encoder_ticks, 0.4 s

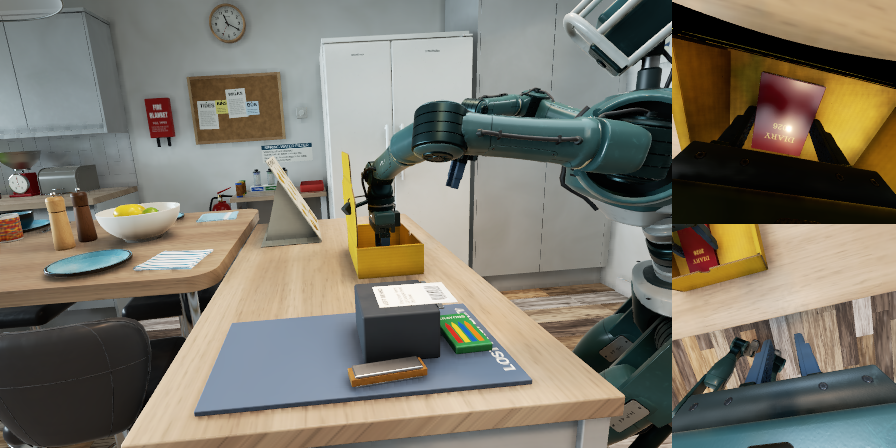R joints 115 37 -101 112 100 -74 36, 441 -90 171, 22 16 -96, 61 -79 1, 30. L joints 102 32 -117 82 104 -72 83, 530 189 23, -1 1 -100, 60 -80 -1, 74. Torso joints 381. Base. Camera 103 1003 328, 55 -80 -23, -83 -56 -6
3359,2473,893,3323,3191,1204,2455,30,3206,2411,718,2981,3227,1226,2987,74,381,0,0,2048

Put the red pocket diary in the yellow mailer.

3359,2473,893,3322,3191,1204,2455,30,3201,2413,718,2982,3222,1232,2987,62,381,0,0,2048
